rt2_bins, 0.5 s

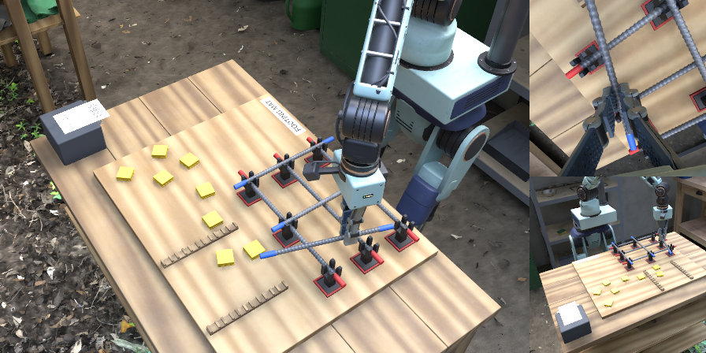R 487 281 970, 1 3 -100, -33 -94 -3, 9. Base. Camera 1027 765 1893, -39 -55 -73, -82 57 0

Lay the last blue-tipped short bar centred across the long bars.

0 84 142 127 123 130 183 255 128 128 128
